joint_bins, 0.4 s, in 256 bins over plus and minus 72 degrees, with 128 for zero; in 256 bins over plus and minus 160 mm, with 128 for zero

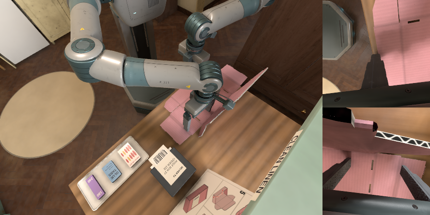R joints 94 19 -99 77 91 -81 47, 720 -87 29, 8 -1 -100, 19 -98 2, 123. L joints 90 19 -91 110 -91 89 12, 518 14 34, 0 0 -100, 98 20 0, 0. Torso joints 637. Base. Camera 870 -313 633, -41 18 -89, 51 86 -6

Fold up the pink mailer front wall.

125 129 128 130 126 130 128 246 125 128 126 128 124 126 129 0 128 128 128 128
